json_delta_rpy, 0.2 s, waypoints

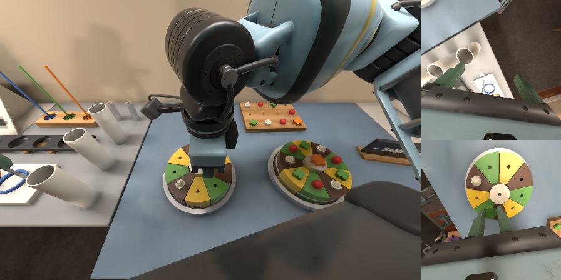R 360 -59 119, 0 1 -100, 96 -27 0, 27. L 380 309 195, -1 0 -100, -58 81 0, 110. Base. Head -16 50. Camera 214 -21 381, 62 -18 -77, -28 -96 0

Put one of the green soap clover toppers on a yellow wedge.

{"right": {"position": {"x": -21.7, "y": 29.1, "z": -2.0}, "rotation": {"roll": 0.3, "pitch": 0.2, "yaw": 0.0}, "grip": 0.20}, "left": {"position": {"x": -0.1, "y": 0.2, "z": -0.4}}}
